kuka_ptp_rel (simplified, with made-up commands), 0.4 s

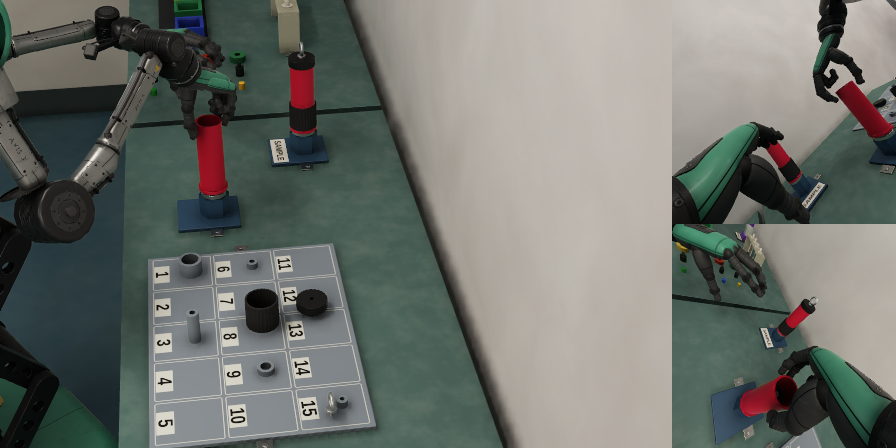R joints 8 26 -8 122 23 -86 11, 452 -215 186, -2 -1 -100, 99 17 -2, 53, tips 15 13 124, 24 80 126, 6 81 126, -10 40 64, -22 40 58. L joints 30 7 -16 64 95 -57 -86, 570 -13 156, 27 -66 -70, -26 65 -71, 96, tips 15 12 123, 21 -106 124, 4 -106 125, -12 -107 122, -28 -104 102. Torso joints 341. Base. Camera -525 -1660 1184, 54 61 -58, 75 -67 0

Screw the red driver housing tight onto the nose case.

R: PTP_REL {A1 7.62, A2 7.97, A3 -0.64, A4 -12.55, A5 33.16, A6 0.02, A7 -39.90}
R: GRIP(53.3)
R: SET_ring({ring_x 0.1, ring_y 0.2, ring_z 1.7})
R: SET_little({little_x 0.9, little_y -0.6, little_z 0.3})
